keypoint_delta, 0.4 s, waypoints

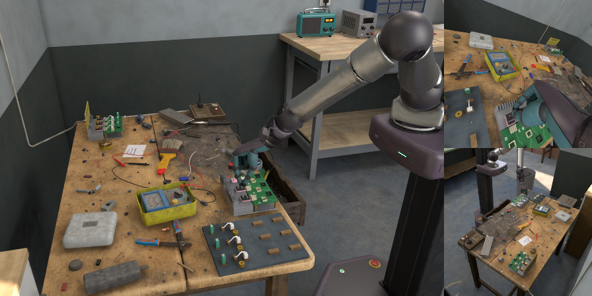R 56 609 979, -10 97 -21, -86 2 51, 0, tips 14 40 124, 16 57 126, 7 45 64, -10 43 57, -22 42 52. Base. Camera 714, 0 46 89, 100 1 0

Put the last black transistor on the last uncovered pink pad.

R493518574460501522483500539t502511496i502489496m500500500r500500500l500500500
